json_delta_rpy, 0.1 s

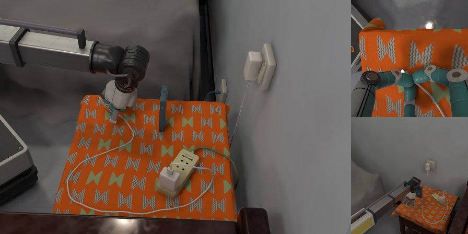R 578 437 562, -34 -8 -94, 91 22 -35, 4, tips 0 -2 130, 12 7 133, -12 7 133. Camera 1221 9 1382, -45 50 -74, 69 72 6

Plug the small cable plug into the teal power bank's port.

{"arm": {"grip": 0.01, "thumb": {"thumb_x": 0.0, "thumb_y": 0.4, "thumb_z": -1.1}, "index": {"index_x": -2.2, "index_y": -1.5, "index_z": -2.1}, "middle": {"middle_x": 3.1, "middle_y": -1.6, "middle_z": -2.0}}}
